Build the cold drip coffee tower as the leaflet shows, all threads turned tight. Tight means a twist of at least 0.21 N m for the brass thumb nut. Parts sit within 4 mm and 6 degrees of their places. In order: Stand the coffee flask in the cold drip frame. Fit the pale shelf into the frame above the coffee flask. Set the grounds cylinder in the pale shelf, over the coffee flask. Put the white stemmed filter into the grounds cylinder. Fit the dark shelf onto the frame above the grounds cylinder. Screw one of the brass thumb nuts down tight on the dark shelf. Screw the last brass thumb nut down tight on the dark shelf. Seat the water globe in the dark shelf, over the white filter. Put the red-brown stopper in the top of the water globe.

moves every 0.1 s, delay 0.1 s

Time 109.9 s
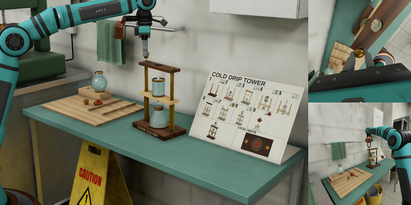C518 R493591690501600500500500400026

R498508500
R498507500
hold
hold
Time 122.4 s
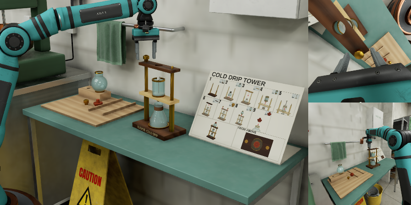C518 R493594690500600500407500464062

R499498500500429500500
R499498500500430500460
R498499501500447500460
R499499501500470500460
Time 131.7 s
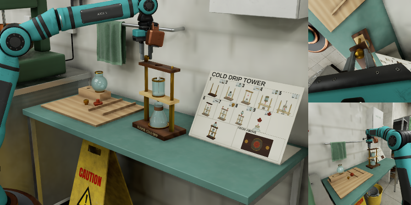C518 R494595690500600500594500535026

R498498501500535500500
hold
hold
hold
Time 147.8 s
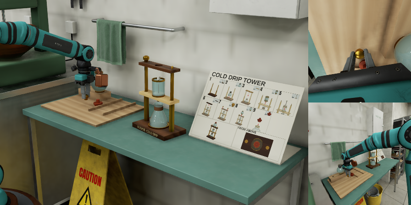C518 R414658755500600500545500589026

R499485499
hold
R500496500
hold
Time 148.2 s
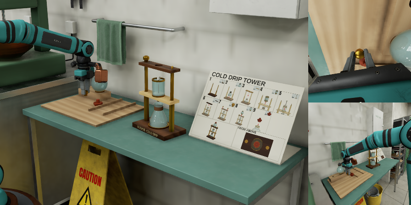C518 R413654755500600500545500589026

hold
hold
R503495494501496500500
R508491487501490500500
R518482474500480500500
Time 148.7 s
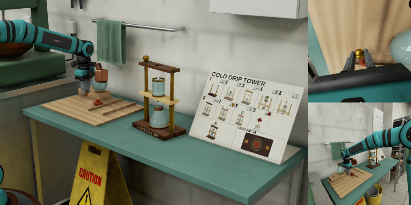C518 R414654755500600500544500590026

R528475461500471499500
R537468450500462499500
R542463442500456500500
R544461439500453500500
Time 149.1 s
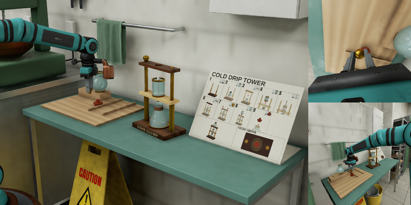C518 R422647745500600500517500599026

R545460438500452500500
R545460438500452499500
R546459438500451499500
R546460438499451499500
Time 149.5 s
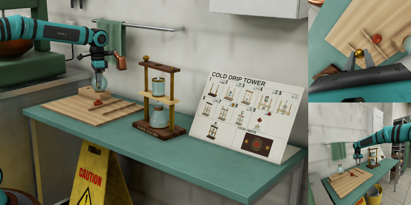C518 R437634725499600501463499593026

R546461438499451499500
R545461438499451500500
R545460438499451500500
R545460438499451500500
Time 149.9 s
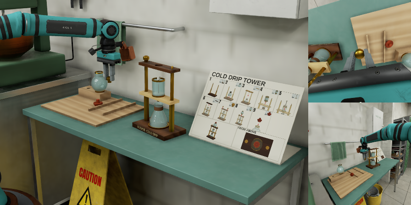C518 R452622705500600500419500559026

R545460438500451499500
R545460438500451500500
R546460439500451500500
R548461441499451500500
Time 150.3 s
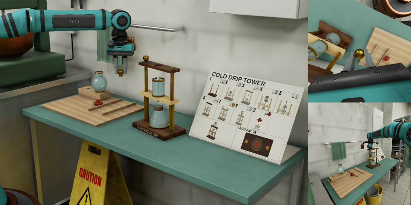C518 R468609685500600501400500507026

R552463443499451499500
R558466448499451499500
R564470455499451499500
R570477467499453500500
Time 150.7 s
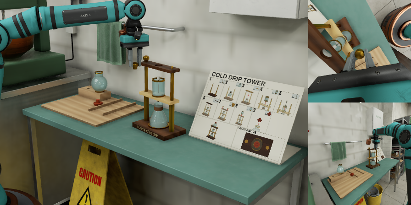C518 R485596665500600501412501452026

R573484480499458500500
R568491492499465500500
R558496500499473499500
R542498503500482499500
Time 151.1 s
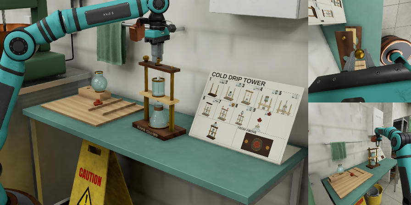C518 R509590657500600500446500416026

R527498504500488499500
R514499503
hold
hold
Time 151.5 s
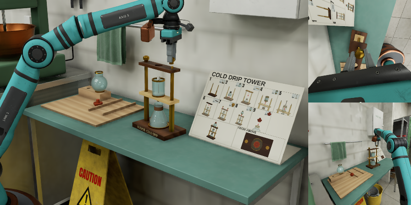C518 R521590657500600500461500408026

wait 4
R498498501
hold
R498497501
hold
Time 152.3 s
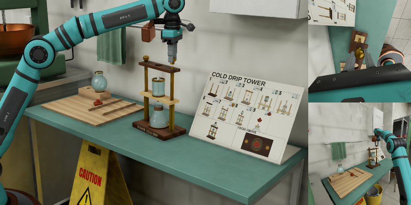C518 R521590658500600500462500408026

hold
hold
R499501501
R498504501
R498507501
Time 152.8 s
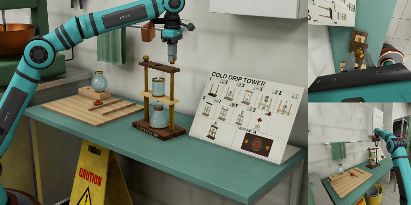C518 R521590658500600500462500408026

R498509500
R498508500
R499506500
R499503500
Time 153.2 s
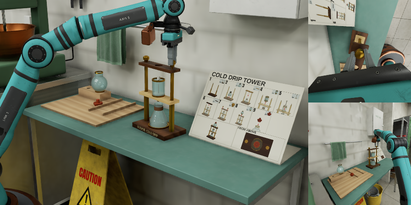C518 R521594658500600500462500408026

hold
hold
R498500501500513500500
R498500501500528500500
R498500501500547500500
